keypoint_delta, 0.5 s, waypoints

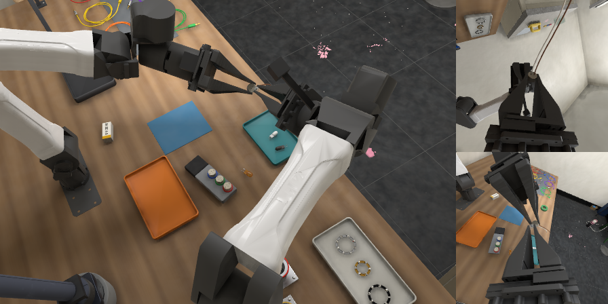R -6 533 469, -57 40 72, 58 -42 70, 8. L -30 570 515, 92 23 -32, 40 -54 74, 16. Camera 796, -10 83 55, 99 12 0

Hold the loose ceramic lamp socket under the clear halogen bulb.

R498509511502499501498505495 L500494500498502497502498503
